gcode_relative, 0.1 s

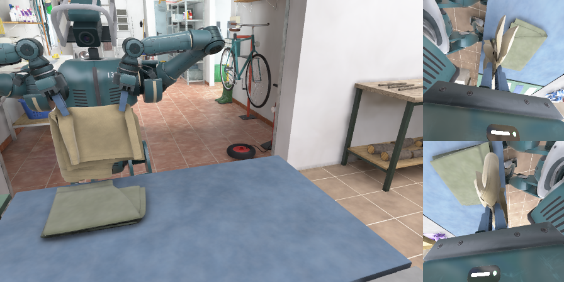R 262 -104 1117, 0 28 -96, -100 0 0, 7. L 258 79 1115, 0 -28 -96, 100 -1 0, 8. Base. Camera 1261 69 1383, -87 30 -39, 33 95 1

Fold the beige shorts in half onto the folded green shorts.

T1 G91 G1 X0.0 Y0.0 Z0.0 A0.0 B0.0 C0.0 S6.1
T2 G91 G1 X0.0 Y0.0 Z0.0 A0.0 B0.0 C0.0 S5.7
M100 (base) 0.0 -6.4 0.0
